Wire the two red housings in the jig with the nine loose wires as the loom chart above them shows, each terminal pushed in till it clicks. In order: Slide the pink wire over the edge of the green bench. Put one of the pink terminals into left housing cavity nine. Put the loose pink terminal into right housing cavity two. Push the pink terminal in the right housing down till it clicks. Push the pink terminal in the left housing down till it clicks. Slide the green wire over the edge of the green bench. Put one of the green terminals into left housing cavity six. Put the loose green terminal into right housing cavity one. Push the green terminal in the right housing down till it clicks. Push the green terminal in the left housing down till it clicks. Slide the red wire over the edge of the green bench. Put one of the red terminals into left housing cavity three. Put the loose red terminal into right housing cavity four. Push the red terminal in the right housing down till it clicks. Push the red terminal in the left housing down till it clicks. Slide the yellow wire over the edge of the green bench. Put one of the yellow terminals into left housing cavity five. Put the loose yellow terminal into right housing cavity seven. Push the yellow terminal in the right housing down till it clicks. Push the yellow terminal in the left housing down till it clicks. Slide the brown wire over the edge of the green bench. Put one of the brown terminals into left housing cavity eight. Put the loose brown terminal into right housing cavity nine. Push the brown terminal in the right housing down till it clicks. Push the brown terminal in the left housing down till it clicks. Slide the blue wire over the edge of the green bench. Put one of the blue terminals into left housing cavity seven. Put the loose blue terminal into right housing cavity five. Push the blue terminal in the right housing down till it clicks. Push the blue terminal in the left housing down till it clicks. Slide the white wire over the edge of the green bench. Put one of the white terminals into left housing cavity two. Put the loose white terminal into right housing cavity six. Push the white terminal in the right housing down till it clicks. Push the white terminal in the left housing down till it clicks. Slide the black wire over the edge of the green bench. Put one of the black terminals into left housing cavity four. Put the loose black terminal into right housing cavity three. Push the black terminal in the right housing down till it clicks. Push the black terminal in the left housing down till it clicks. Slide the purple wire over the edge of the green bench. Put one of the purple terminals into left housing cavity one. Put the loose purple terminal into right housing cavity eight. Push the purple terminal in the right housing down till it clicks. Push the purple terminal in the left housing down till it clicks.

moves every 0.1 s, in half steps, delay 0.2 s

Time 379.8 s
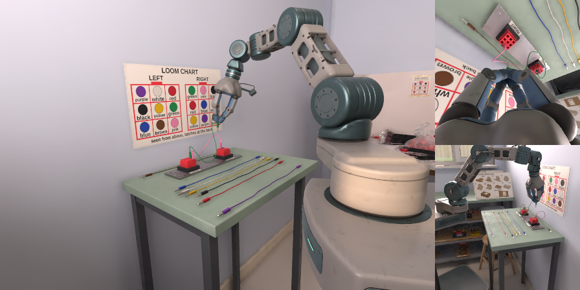C512 R500523484466594499437476426001t500492659i509500660m500512661r489500661e558456428

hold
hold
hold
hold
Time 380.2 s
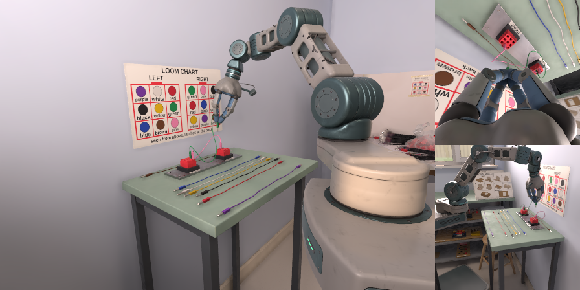C512 R500523484466594499437476426001t500492659i509500660m500512661r489500661e558456428

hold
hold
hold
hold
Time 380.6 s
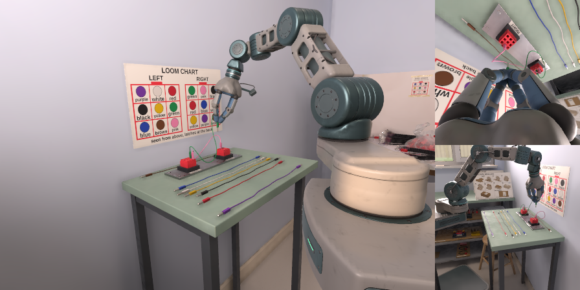C512 R500523484466594499437476426001t500492659i509500661m500512661r489500661e558456428

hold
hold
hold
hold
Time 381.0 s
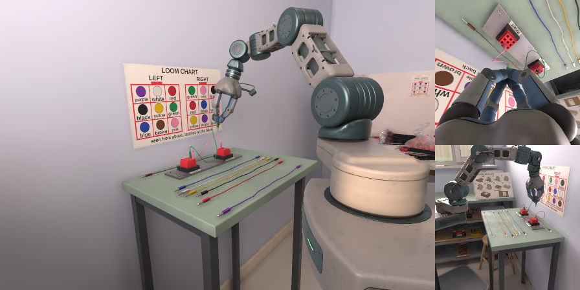C512 R500523484466594499437476426001t500492659i509500661m500512661r489500661e558456428

R492524495507500491500
R488548490515500482500
R493554488513500483500
R502552495
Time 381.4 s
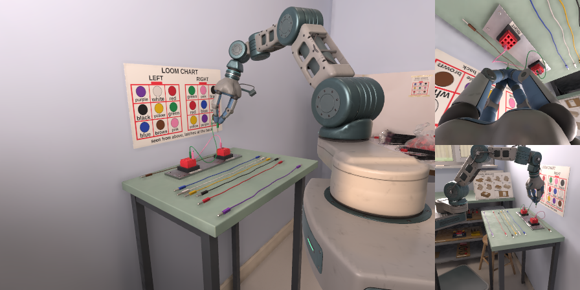C512 R498526484470595501436481425001t500492659i509500660m500512661r489500661e556455424

R505546502
R503538501
R500528500
R501520502
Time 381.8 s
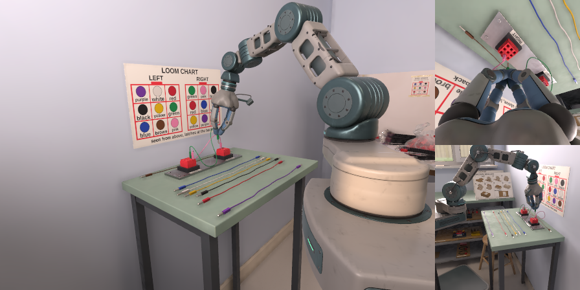C512 R499537483475597505435487425001t500492659i509500660m500512661r489500661e555456423

R501516502
R500514500
R500510500
hold
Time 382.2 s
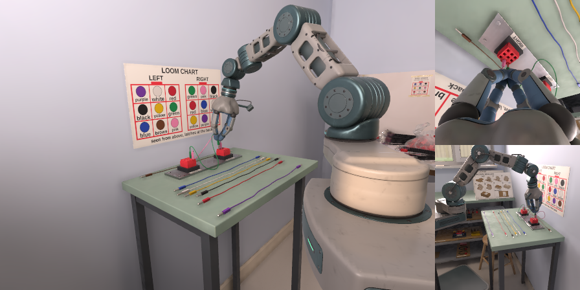C512 R499541483475597506435488425001t500492659i509500661m500512661r489500661e554457424

hold
hold
R503504501
R503508503
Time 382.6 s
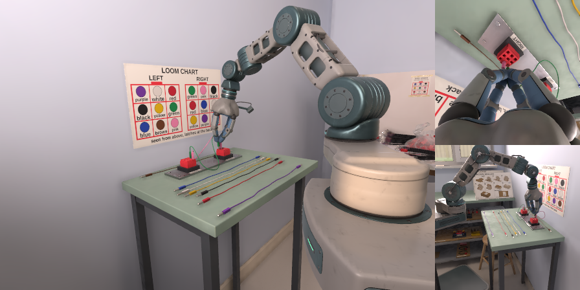C512 R499542483475597506435488425001t500492659i509500661m500512661r489500661e554457424

R503512501
R501512502
R500510500t500503496i492500494m500492494r509500493
R500508500t500493498i504500496m500504496r497500496
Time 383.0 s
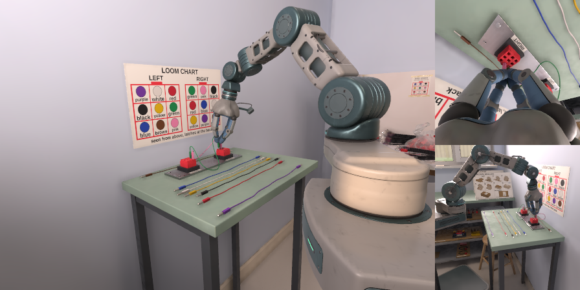C512 R499544484475597506435488425000t500492659i510500661m500511660r489500661e554457425

R499504498t500485499i514500498m500512498r489500497
R501500497t500484500i514500498m500513498r488500497
R503498501t500484502r490500499
Rt500485503m500505500r495500500
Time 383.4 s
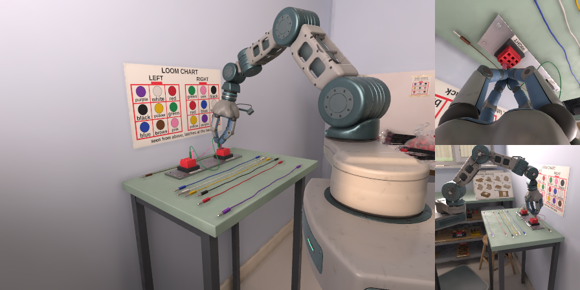C512 R499544483475597506436488425011t500487655i516500658m500517658r483500658e554458425

R506498504t500486503i502500500m500501500
R508498505t500486503
Rt500486504
R510498509t500486505
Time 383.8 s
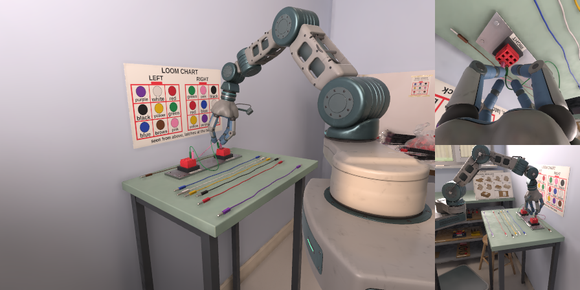C512 R498544483475597505436487424025t500480654i523500657m500524657r476500658e554457425

Rt500478504i508500500m500508500r492500499
R510490511t500476504r492500499
R510482511500504500500t500475504r494500500
R507476512496512500500t500477504
R489476500489516500500t500502500
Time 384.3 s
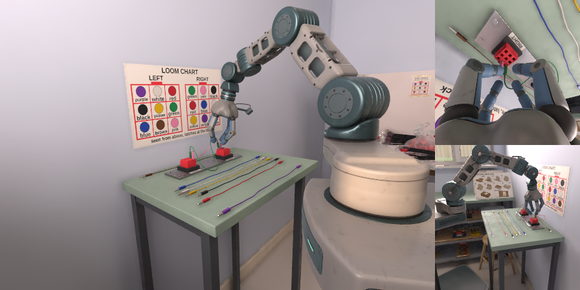C512 R498543483475597505436487424045t500466657i530500657m500530657r470500657e555457425

R476484492481524501500t500512499
R474492493477532502500t500514499
R475496494475536503500
R475498494473536502500
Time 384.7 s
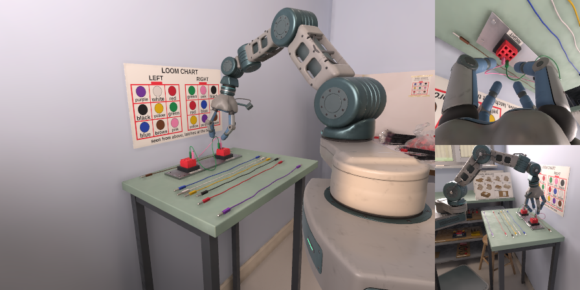C512 R497539483475597499425480437050t500463658i531500657m500531657r469500658e552459428

R480498497477528502500
R487500499485520501500
R494508496
R496516495498502501500
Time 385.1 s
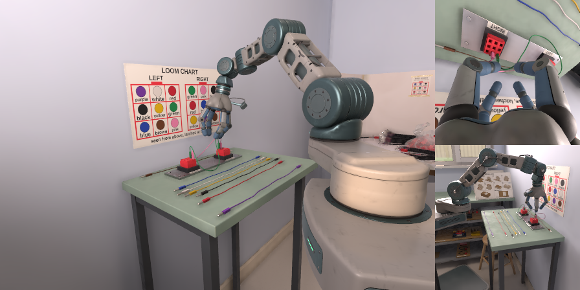C512 R491538482472595489413470460045t500468658i531500657m500531657r469500658e547463434

R497516499
R500514500
R504512499
R506514500
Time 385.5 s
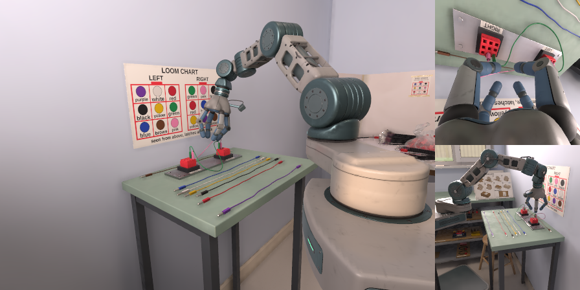C512 R490541481472595488412469463043t500470657i531500657m500531657r469500658e547463434

R506520500
R506526500t500496501
R508530499t500494502
R508534497t500490503
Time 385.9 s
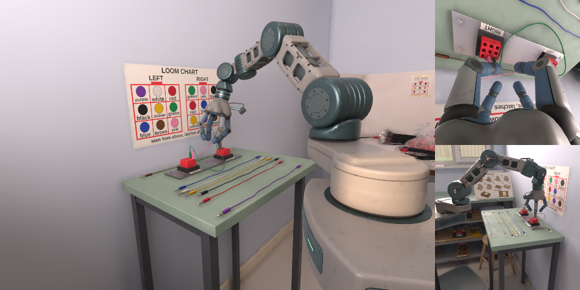C512 R491543481472595489413469462038t500474655i531500657m500531657r469500658e547463434

R504532494t500486505
R504530492t500481508
R501528497t500477509
R499526503t500474510
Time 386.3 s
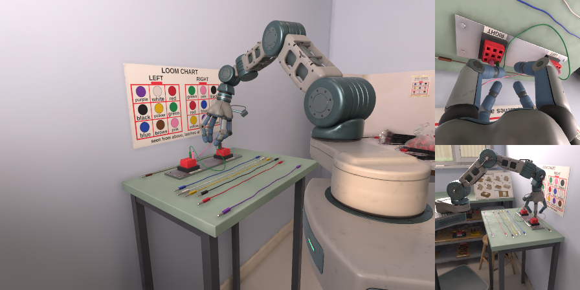C512 R493545482472595490412470462031t500481651i531500657m500531657r469500658e548463433

R499526503t500471511
Rt500468511
Rt500466511
R501530504t500464510
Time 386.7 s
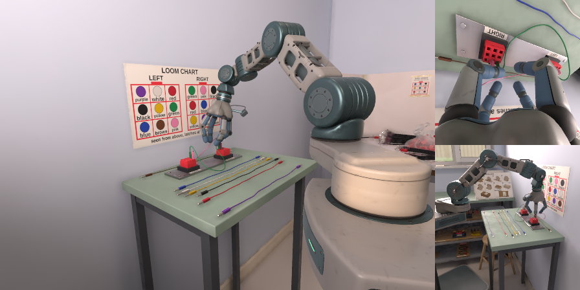C512 R493545482472596490412470462033t500480652i531500657m500531657r469500658e547463434

R501530504t500463509
R504516505494502502500t500462509
R505500507t500461508
R508476505496504501500t500463507
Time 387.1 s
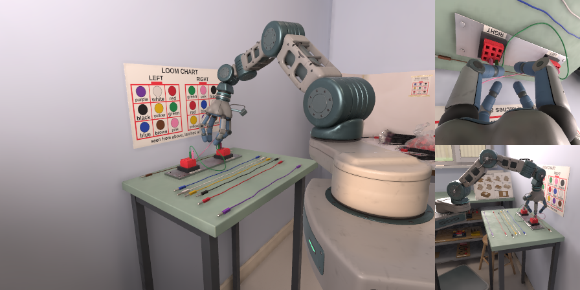C512 R492544481472596490413471462036t500477654i531500657m500531657r469500658e547463434

R512454504500508500500t500466505
R505444490502522495500t500473502e508468469
R487448471507538489500t500496499e500452442
R464468449509550484500t500522497
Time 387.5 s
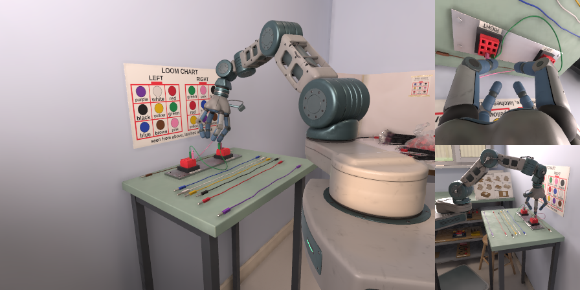C512 R492537481472596490411471466068t500445662i531500657m500531657r469500658e548460431

R460484442509556479500t500526496
R462490444509558479500t500519496
R463492446512560481500t500509498
R463492446511560479500
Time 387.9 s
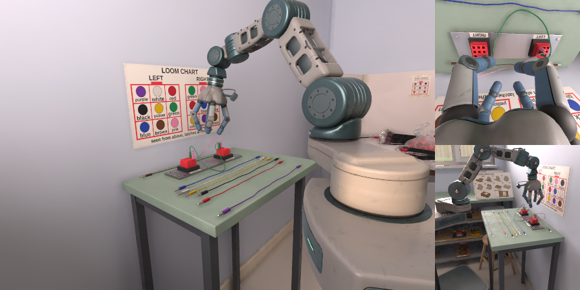C512 R486531472483598504402483501050t500463659i531500657m500531657r469500658e543451415

R463494446511558479500
R462496448511560479500
R464500449509558479500
R475522462509544484500
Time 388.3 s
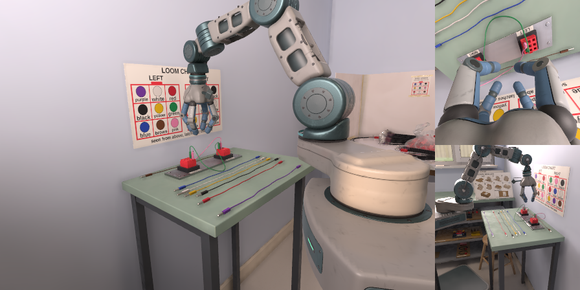C512 R479530461501599515410495543045t500468658i531500657m500531657r469500658e529449405

R488544479507528489500
R500544494502514495500
R503534501
R505526509
